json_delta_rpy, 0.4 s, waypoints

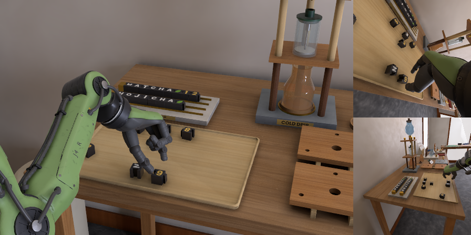R 414 -350 55, -1 -45 -89, 100 -3 0, 21, tips 15 22 124, 15 72 126, 6 43 74, -10 40 66. Base. Camera -245 -778 596, 76 44 -49, 50 -87 0

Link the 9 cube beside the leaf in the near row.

{"arm": {"position": {"x": -5.5, "y": -2.5, "z": -7.6}, "rotation": {"roll": -0.2, "pitch": 0.1, "yaw": 0.6}, "thumb": {"thumb_x": 0.7, "thumb_y": 0.0, "thumb_z": 0.0}, "index": {"index_x": -0.1, "index_y": 0.1, "index_z": 0.0}, "middle": {"middle_x": 0.0, "middle_y": 0.0, "middle_z": 0.1}, "ring": {"ring_x": 0.0, "ring_y": 0.0, "ring_z": 0.1}}, "base": {"forward": -0.1, "left": 0.0, "turn_left": 0.0}}
